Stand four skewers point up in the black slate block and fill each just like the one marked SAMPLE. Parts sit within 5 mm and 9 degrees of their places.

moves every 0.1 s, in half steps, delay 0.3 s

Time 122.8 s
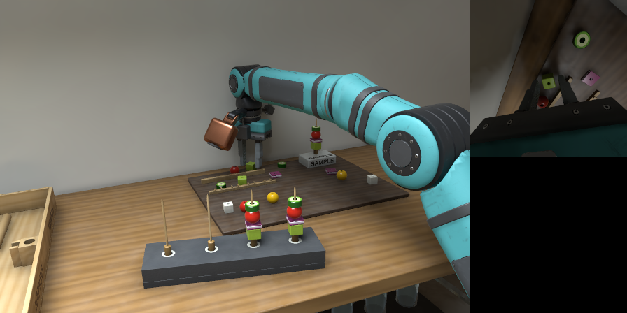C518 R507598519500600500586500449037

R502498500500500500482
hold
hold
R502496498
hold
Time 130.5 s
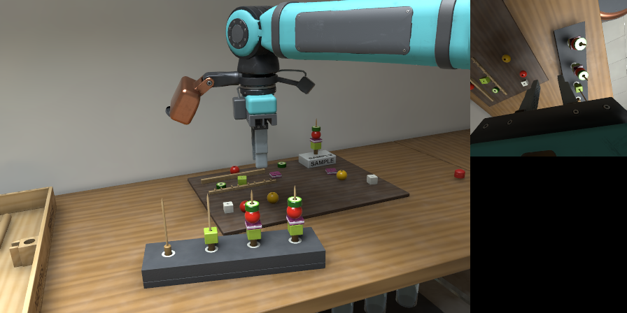C518 R515563436499600500508500400036

R590516618500504500500
R588524617500504500500
R584532617502504500500
R582538618502504498500
R577544617502504498500
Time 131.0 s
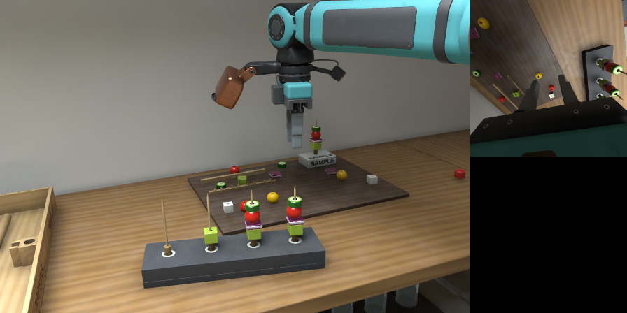C518 R534565460499600499505499400039

R576552617
R571558616502504500500
R566566613
R556568603502504500500
R550568592
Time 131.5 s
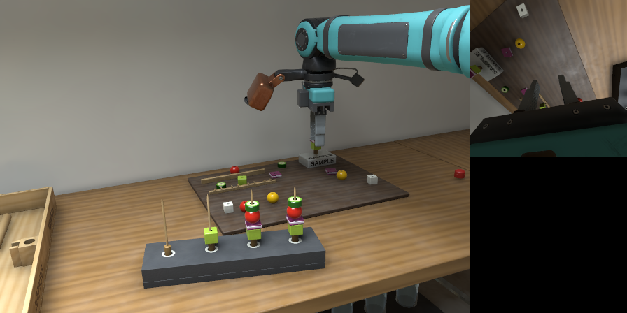C518 R548573482500600499503499400039

R538562574
R530556557
R520544537
R513534522
R506518509
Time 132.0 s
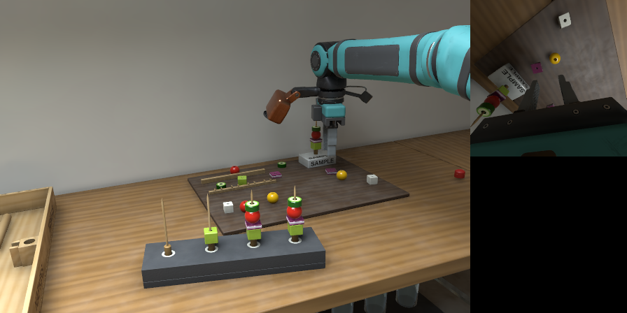C518 R559587502500600500501500400039

hold
R502500500
hold
hold
R502510500
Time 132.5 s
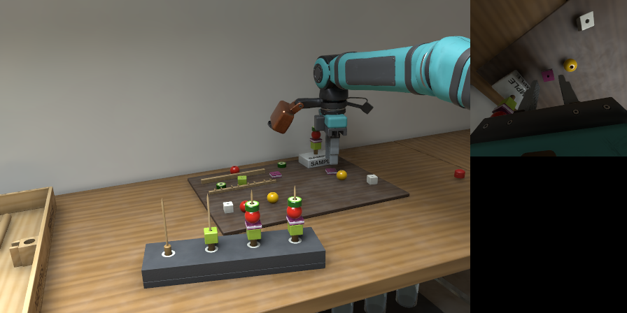C518 R561593506500600500501500400039

R502524500
R502534500
R502534498
R502526498
R502516498
hold
